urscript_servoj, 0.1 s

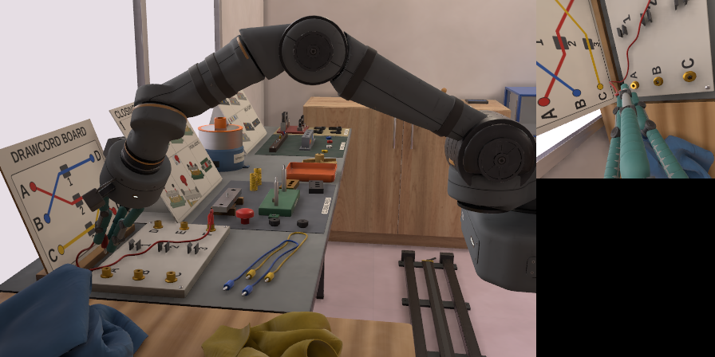R joints -55 47 54 67 -52 44 88, 761 92 91, 49 -34 -80, -82 -49 -29, 15. Torso joints 698. Base. Camera 297 1024 457, 18 -95 -25, -98 -19 0
servoj([-0.9587, 0.8245, 0.9365, 1.1722, -0.9078, 0.7671, 1.5444])
rq_move(225)
set_torso([0.698])
set_base([0.000, 0.000, 0.0000])

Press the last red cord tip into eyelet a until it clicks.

servoj([-0.9374, 0.8012, 0.8656, 1.1876, -0.8792, 0.8203, 1.4756])
rq_move(255)
